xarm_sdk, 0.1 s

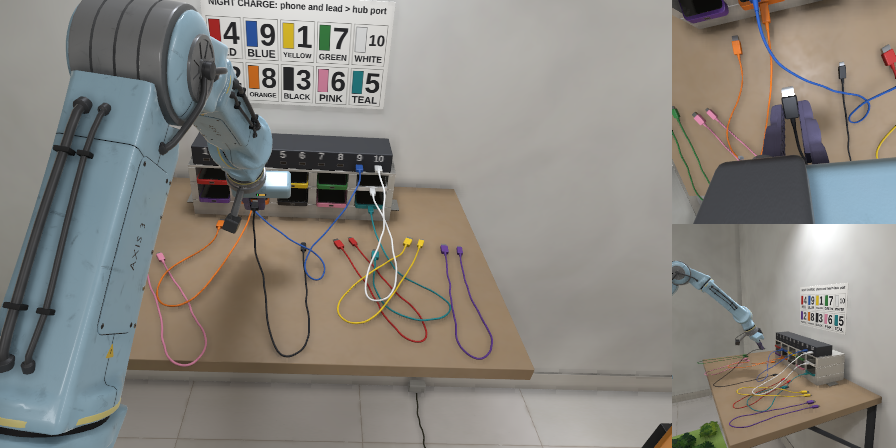R 672 160 133, 43 20 -88, 42 -91 0, 15. Camera 15 -242 609, 78 27 -56, 36 -93 5
arm.set_servo_cartesian([672.2, 159.5, 133.0, -179.8, -28.0, 24.6])
arm.set_gripper_position(175)

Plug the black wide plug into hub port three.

arm.set_servo_cartesian([700.6, 186.8, 165.9, -180.3, -28.3, 23.4])
arm.set_gripper_position(5)
